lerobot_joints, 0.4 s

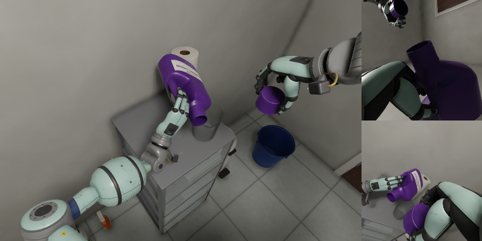R joints 110 16 -75 98 83 -84 51, 493 73 438, 0 0 -100, 83 55 0, 51, tips 16 11 125, 24 77 125, 6 76 126, -10 44 55. L joints 38 63 -66 105 -93 -54 112, 617 295 247, 100 9 3, -3 54 -84, 30, tips 28 -16 124, 20 -56 121, 5 -67 125, -12 -82 122. Torso joints 501. Camera 102 260 838, 59 2 -81, 13 -99 6
{"right_j1.pos": 110.2, "right_j2.pos": 15.8, "right_j3.pos": -74.6, "right_j4.pos": 97.9, "right_j5.pos": 82.9, "right_j6.pos": -84.3, "right_j7.pos": 51.4, "right_grip.pos": 53, "right_thumb_x.pos": 15.9, "right_thumb_y.pos": 10.7, "right_thumb_z.pos": 124.6, "right_index_x.pos": 23.8, "right_index_y.pos": 77.3, "right_index_z.pos": 125.3, "right_middle_x.pos": 5.8, "right_middle_y.pos": 76.3, "right_middle_z.pos": 125.6, "right_ring_x.pos": -10.2, "right_ring_y.pos": 43.7, "right_ring_z.pos": 55.4, "left_j1.pos": 37.8, "left_j2.pos": 62.6, "left_j3.pos": -66.0, "left_j4.pos": 104.6, "left_j5.pos": -93.5, "left_j6.pos": -54.2, "left_j7.pos": 111.8, "left_grip.pos": 32, "left_thumb_x.pos": 28.0, "left_thumb_y.pos": -16.4, "left_thumb_z.pos": 124.4, "left_index_x.pos": 19.8, "left_index_y.pos": -56.0, "left_index_z.pos": 121.2, "left_middle_x.pos": 4.6, "left_middle_y.pos": -67.4, "left_middle_z.pos": 124.9, "left_ring_x.pos": -12.1, "left_ring_y.pos": -82.3, "left_ring_z.pos": 122.1, "t1.pos": 501.0}

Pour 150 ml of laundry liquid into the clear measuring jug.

{"right_j1.pos": 110.3, "right_j2.pos": 15.9, "right_j3.pos": -74.5, "right_j4.pos": 98.2, "right_j5.pos": 82.9, "right_j6.pos": -84.3, "right_j7.pos": 51.6, "right_grip.pos": 38, "right_thumb_x.pos": 16.1, "right_thumb_y.pos": 23.5, "right_thumb_z.pos": 123.6, "right_index_x.pos": 23.5, "right_index_y.pos": 71.6, "right_index_z.pos": 125.2, "right_middle_x.pos": 5.7, "right_middle_y.pos": 70.1, "right_middle_z.pos": 124.4, "right_ring_x.pos": -10.2, "right_ring_y.pos": 43.7, "right_ring_z.pos": 55.4, "left_j1.pos": 38.0, "left_j2.pos": 62.5, "left_j3.pos": -65.9, "left_j4.pos": 104.7, "left_j5.pos": -94.4, "left_j6.pos": -54.5, "left_j7.pos": 111.4, "left_grip.pos": 16, "left_thumb_x.pos": 22.2, "left_thumb_y.pos": -70.4, "left_thumb_z.pos": 101.3, "left_index_x.pos": 20.2, "left_index_y.pos": -46.9, "left_index_z.pos": 117.6, "left_middle_x.pos": 4.7, "left_middle_y.pos": -50.9, "left_middle_z.pos": 119.0, "left_ring_x.pos": -12.4, "left_ring_y.pos": -74.0, "left_ring_z.pos": 120.5, "t1.pos": 501.2}
